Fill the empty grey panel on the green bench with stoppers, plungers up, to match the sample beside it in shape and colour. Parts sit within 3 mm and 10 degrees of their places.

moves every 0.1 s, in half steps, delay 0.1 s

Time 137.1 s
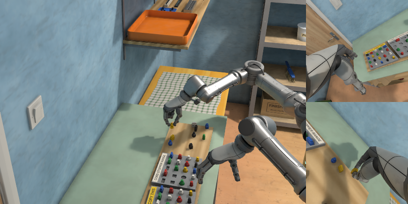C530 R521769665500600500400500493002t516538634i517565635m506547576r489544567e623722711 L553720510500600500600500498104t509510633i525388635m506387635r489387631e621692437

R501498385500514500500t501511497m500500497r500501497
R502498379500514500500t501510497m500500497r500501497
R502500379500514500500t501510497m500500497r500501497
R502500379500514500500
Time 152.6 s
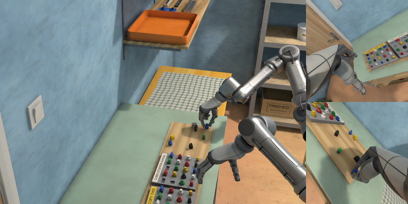C530 R567781682500600500401500485004t516535634i517565636m507547580r489543571e670705720 L553720510500600500600500498104t509510633i525388635m506387635r489387631e621692437

R502480500t500505498i500495498m500500499r500500499
R502460498t501509497i502491497m500500497r500500497
R501442496t501511496i502489496m500500496
R495446483500502500500t501510497r500500497
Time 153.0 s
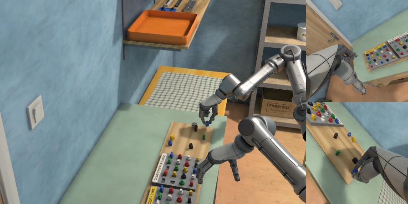C530 R567774682500600500401500485003t516536634i518564635m507547577r489543569e672703719 L553720511500600500600500498104t509510633i525388635m506387635r489387631e621692437

R486462463500504500500t501511497i501489496m500500497r500500497
R469482428500508500500t501511497i501490497m500500497r500500497
R454492399500510500500t501511497m500500497r500500497e392548507
R448498384500512500500t501511497m500500497r500501497
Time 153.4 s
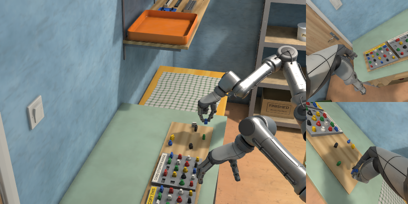C530 R561769668500600500400500490003t516536634i517564635m507547574r489543565e660708720 L553720510500600500600500498104t509510633i525388635m506387635r489387631e621692437

R449498380500512500500t501511497m500500497r500501497
R449500380500512500500t501511497m500500497r500501497
R448498382502512502500t501511497m500500497r500501498
R449498380502512502500t501510497m500501497
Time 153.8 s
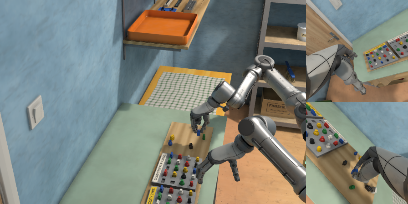C530 R549769644500600500400500499002t516537634i517564635m507547570r489545561e630720715 L553720510500600500600500498104t509510633i525388635m506387635r489387631e621692437

R451500380500512500500t501510497i502489496r500502499e361534422
R450500382500512500500t501510497e372524414
R448500382500512502500t500510497m500501499e382518404
R448500382500512502500t500511497
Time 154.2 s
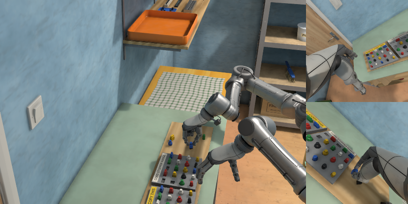C530 R538769619501600500400501508003t516536634i518563635m507548568r489547560e603725697 L553720510500600500600500498104t509510633i525388635m506387635r489387631e621692437

R450502382500512502500t500511497i501490497
R450502382500512502500t500511497
R448504382500512502500t500511497
R448504382500512502500t501511497
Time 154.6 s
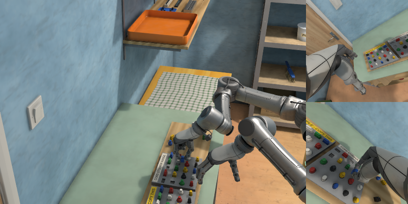C530 R527770593501600500402501517003t516537634i517564635m507549567r489547560e584728673 L553720510500600500600500498104t509510633i525388635m506387635r489387631e621692437

R451506389500512502500t500510497e447504376
R465506417500508502500t500510497i502489496e467500407
R478506450500504502500t500510497
R489520480t500510497
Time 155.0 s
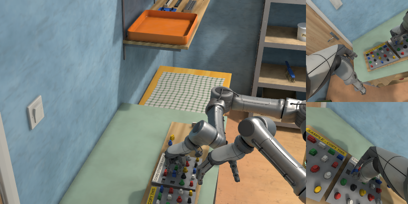C530 R519771576501600501403501523003t516536634i517564635m507549567r489547560e577728655 L552720510500600500600500498104t509510633i525388635m506387635r489387631e621691437

R498532498t500511497
R501526504t500511497
R502508502498500502500t500511497
Rt500511497
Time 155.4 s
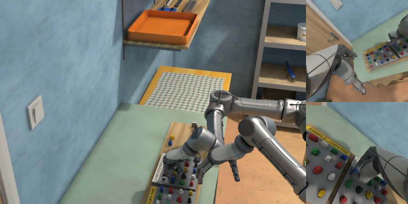C530 R518776574501600501403500524004t516536634i517563635m507549567r489547560e576731652 L553720510500600500600500498104t509510633i525388635m506387635r489387631e621692437

Rt500511497
Rt500511497
Rt500511497i501490497
R501498504t500511496
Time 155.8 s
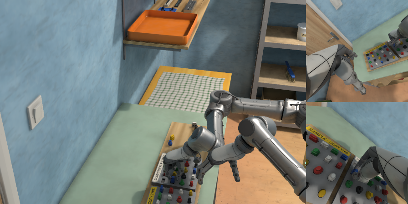C530 R518776574500600500403500524004t516536634i517563635m507549567r489547560e576732652 L553720510500600500600500498104t509510633i525388635m506387635r489387631e621692437

R501498506t500511496
Rt500511497
Rt500511497
Rt500511497
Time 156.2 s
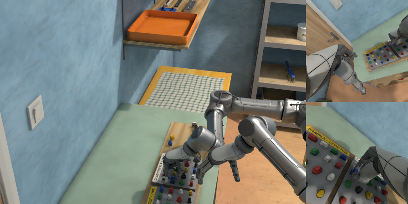C530 R518776575500600500403500524004t516536634i517564635m507549567r489547560e576732652 L553720510500600500600500498104t509510633i525388635m506387635r489387631e621692437

Rt500511497
R504500503502502502500t500511497
R504502501503502505500t500511497
R502506500t500511497
R502508500t500511497
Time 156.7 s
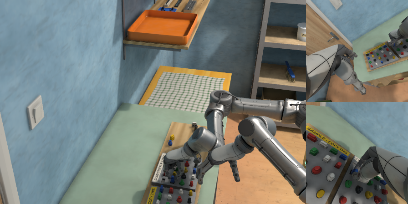C530 R518777575499600501403498525003t516536634i517564635m507549567r489547560e576732652 L553720510500600500600500498104t509510633i525388635m506387635r489387631e621692437

R502510502t500511497
R502510502t500510497
R502510502t500510497
Rt500511497
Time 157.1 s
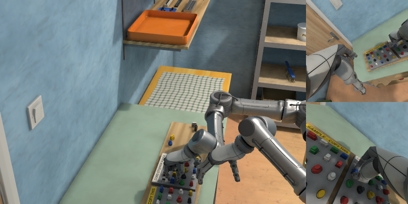C530 R518779575498600502403498525003t516537634i517564635m507549567r489547560e576734652 L553720510500600500600500498104t509510633i525388635m506387635r489387631e621692437

Rt500511497
Rt500510497
Rt499510497
Rt500505498i501494498
R502502502t500501500i500500501
Rt500499500i500501500
hold
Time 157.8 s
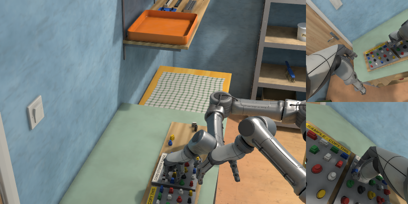C530 R518779575498600502403498525005t516536634i517565636m507549567r489547560e576734652 L553720510500600500600500498104t509510633i525388635m506387635r489387631e621692437

Rt500499500i500501499
Rt500499500
Rt499495500i499505500m500500501
R500496502t499492500i499506500m500500502r500498505
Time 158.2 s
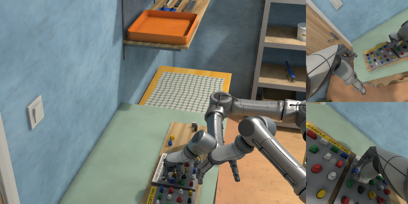C530 R518780575498600502403498525006t516535634i517566635m507549567r489547560e576734652 L553720510500600500600500498104t509510633i525388635m506387635r489387631e621692437

R498482502t499492500m499498508r500497507
R500458502m499499505r500497507
R504448513t500500501m499499507r500499506e503466509
R513458533t500502500m500500506
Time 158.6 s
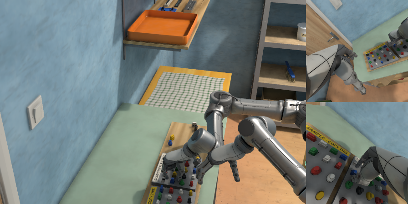C530 R518776575498600502403498525016t515527634i516573635m507547573r489544567e576732652 L552720510500600500600500498104t509510633i525388635m506387635r489387631e621692437

R524472567500502500500m500500506
R536488601i500499500m500500502r500500501
R542496625m500500502
R545500631500502498500e560498617
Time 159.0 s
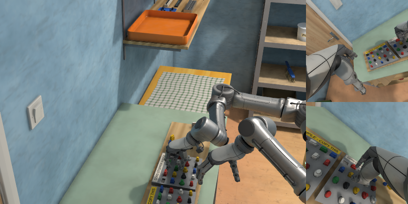C530 R523770591498600502403498525014t515529634i516573635m507547579r489544571e583728670 L553720510500600500600500498104t509510633i525388635m506387635r489387631e621692437

R546498629e569492613
R546498629500502498500e579490610
R545500631500502498500e587490601
R545500631500504498500e594488594
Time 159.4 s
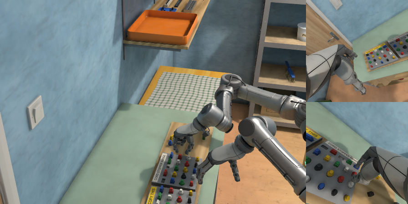C530 R532770617498600501404498526014t515529634i516573635m507546580r489543571e600726694 L553720510500600500600500498104t509510633i525388635m506387635r489387631e621692437

R545498631e603486590
R546498629498502498500e610482581
R546502629e616476570
R546506629500502498500e622468561
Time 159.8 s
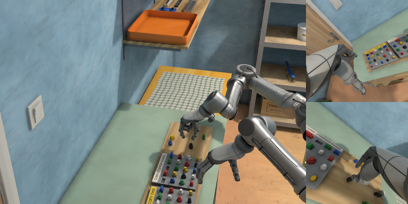C530 R541770645499600500404499528014t515529634i516572635m507546580r489543571e624722712 L553720510500600500600500498104t509510633i525388635m506387635r489387631e621692437

R546510627500502498500
R546516627500502498500
R539518608
R526518573500502500500
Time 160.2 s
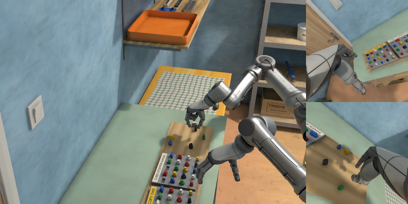C530 R551773671500600501404500529014t515529634i516572635m507546580r489543571e648715720 L553720510500600500600500498104t509510633i525388635m506387635r489387631e621692437

R514512537
R506504513
R502498502
hold
